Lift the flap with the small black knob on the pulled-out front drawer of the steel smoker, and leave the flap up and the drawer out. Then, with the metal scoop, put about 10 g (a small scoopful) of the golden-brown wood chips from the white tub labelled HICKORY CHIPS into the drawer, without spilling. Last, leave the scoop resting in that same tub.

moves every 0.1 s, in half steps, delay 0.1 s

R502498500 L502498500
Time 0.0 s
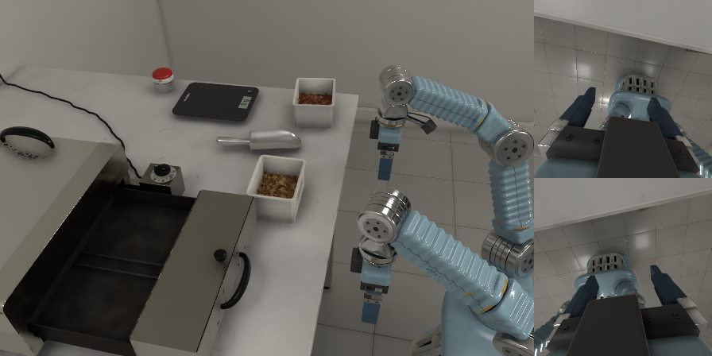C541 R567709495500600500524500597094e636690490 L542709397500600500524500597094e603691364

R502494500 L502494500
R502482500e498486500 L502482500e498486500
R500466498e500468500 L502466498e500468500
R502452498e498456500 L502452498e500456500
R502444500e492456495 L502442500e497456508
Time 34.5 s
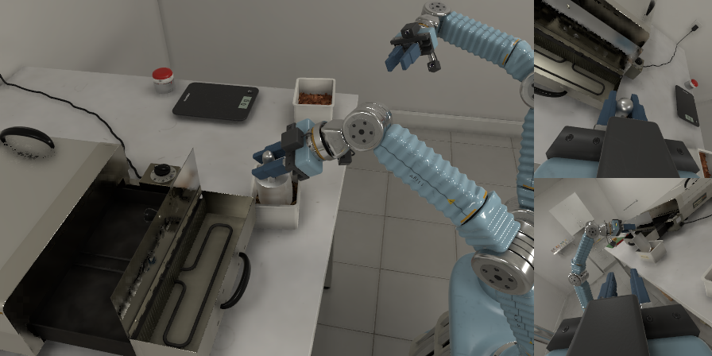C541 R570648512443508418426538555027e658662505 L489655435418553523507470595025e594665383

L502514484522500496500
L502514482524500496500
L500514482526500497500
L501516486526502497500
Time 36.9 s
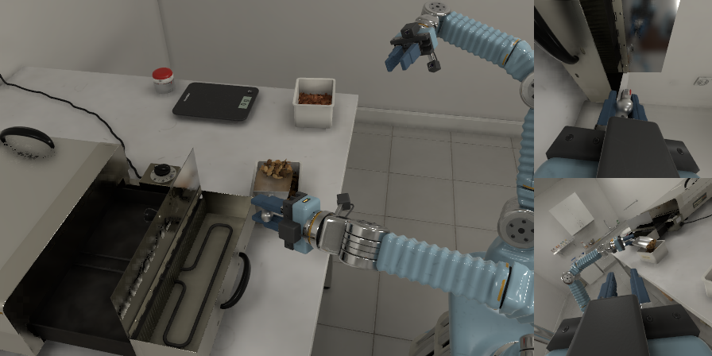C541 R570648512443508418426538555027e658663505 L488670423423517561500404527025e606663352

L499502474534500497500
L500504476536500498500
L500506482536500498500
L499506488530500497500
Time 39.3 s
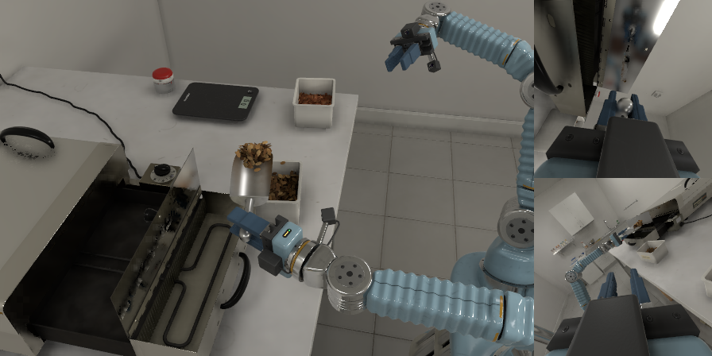C541 R570648512443508418426538556027e658662505 L478658404421497561496401491025e602666347

L457492448492496501500
L455496445492496501500
L457500450488496501500
L462506458484496500500
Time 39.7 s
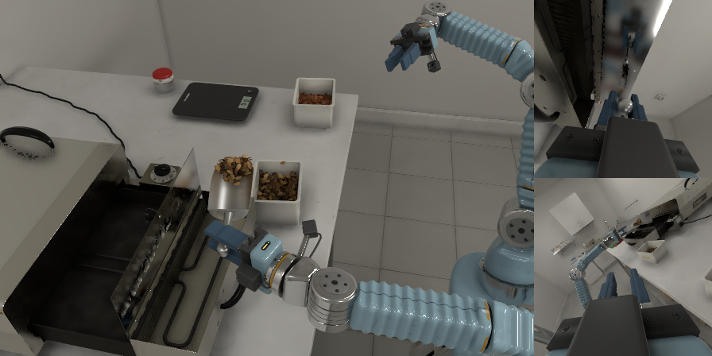C541 R570648512443508418426538556027e658662505 L469656394420500560497400497025e594669347

L469508469480496502500
L474510477478498502500
L481512488476500502500
L486512497474500501500
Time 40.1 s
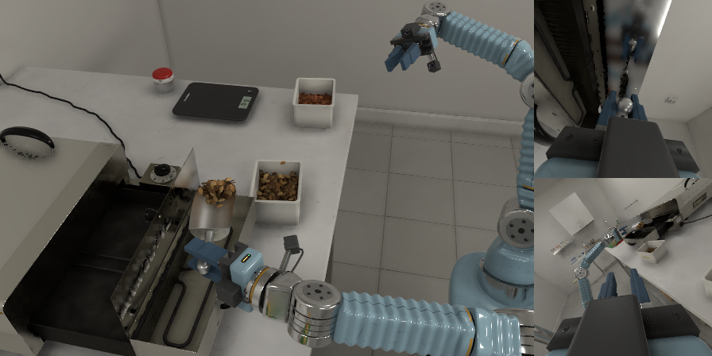C541 R570648512443508418426538556027e658662505 L462658387419508558497401511025e587672349

L492510501478500502500
L496508502482498500500
L498504502486498501500
L502500504490500501500
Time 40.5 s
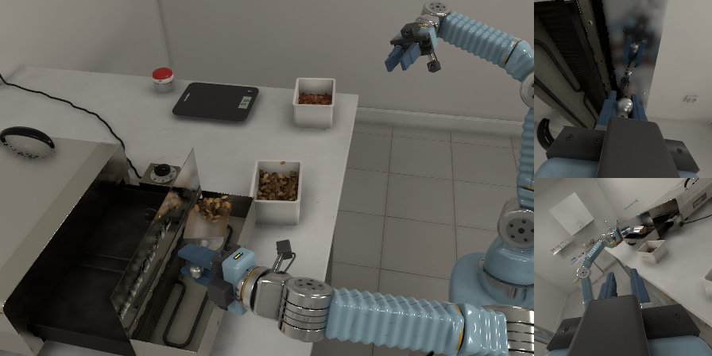C541 R569648512443508418426538556027e658662505 L459662386418518555498404528025e584674352

L504488504487502507500
L505472509481504514500
L510448521465506525500
L513432533453508534500
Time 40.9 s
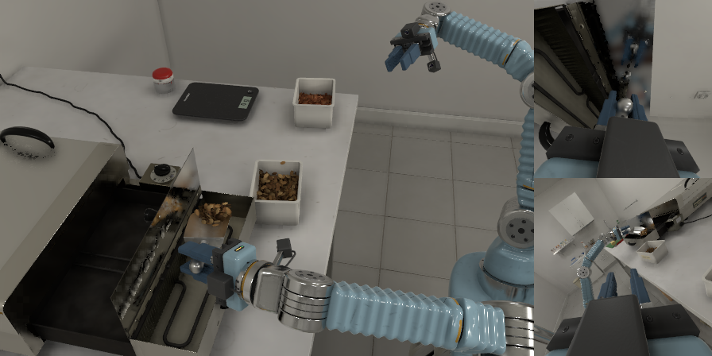C541 R570648512443508418426538556027e658662505 L459660388418520554503408538025e583674353

L522424544444510541500
L527428551439510544500
L534434560437510544500
L538442566437510544500
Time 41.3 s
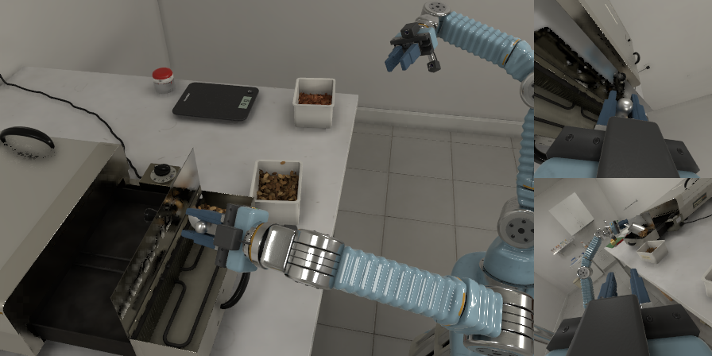C541 R569648512443508418426538556027e658662505 L463646396416518552528433569025e583672359

L544454569439512544500
L547466571439512544500
L553480573440510542500
L555490576438510542500
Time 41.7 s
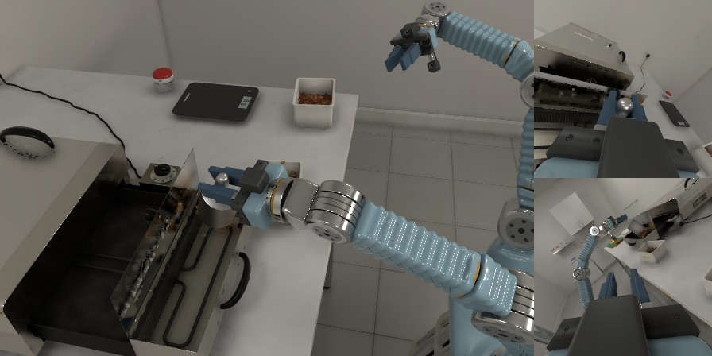C541 R570648512443508418426538555027e658662505 L471637410415515550548482586025e588668363

L553502571440510542500
L550512565444510539500
L540514548457508530500
L527510531472506519500
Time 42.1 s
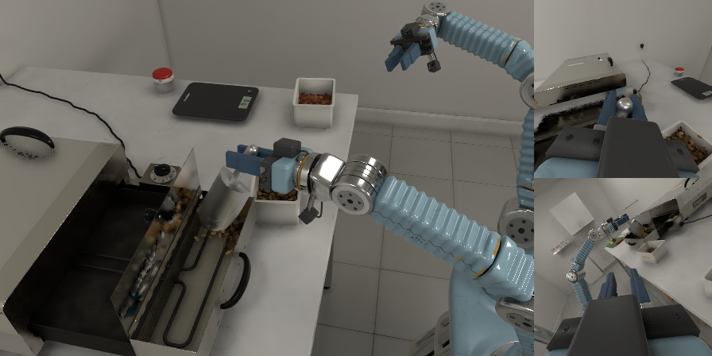C541 R570648512443508418426538555027e658663505 L481638425414511550551533579025e597664363

L513504513487504509500
hold
hold
L502496498500500500500
